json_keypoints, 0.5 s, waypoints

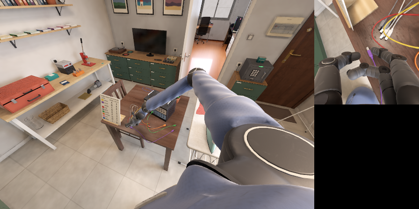R 829 -187 810, 43 31 -85, 7 -95 -31, 3, tips 0 -28 169, 15 20 178, -15 -25 119. Base. Camera 127 -53 1733, 61 -39 -69, -54 -84 0
{"arm": {"points": [777.2, -224.7, 911.2, 828.4, -176.5, 813.3, 829.9, -198.0, 806.1], "thumb": [0.0, -27.7, 169.0], "index": [15.2, 20.5, 178.1], "middle": [-15.2, -25.3, 118.9]}, "base": [0.0, 0.0, 0.000]}

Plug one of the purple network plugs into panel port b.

{"arm": {"points": [730.1, -208.2, 877.2, 817.8, -179.6, 799.7, 817.6, -201.8, 794.6], "thumb": [0.0, -28.0, 168.6], "middle": [-15.2, -25.3, 118.8]}, "base": [0.0, -0.1, -0.001]}
